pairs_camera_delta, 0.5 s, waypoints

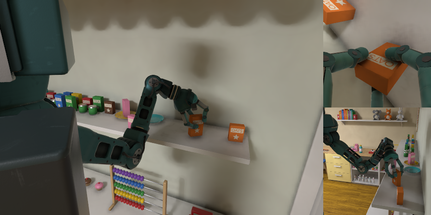R 153 58 736, 55 73 40, -82 38 43, 33, tips 0 -23 151, 19 11 151, -25 14 152. Camera 353, 2 -95 -31

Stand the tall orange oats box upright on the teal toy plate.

position x=+0 y=-27 z=-9 grip=-15 thumb thumb_x=+0 thumb_y=+3 thumb_z=-1 index index_x=-6 index_y=-4 index_z=-2 middle middle_x=+10 middle_y=-6 middle_z=-4
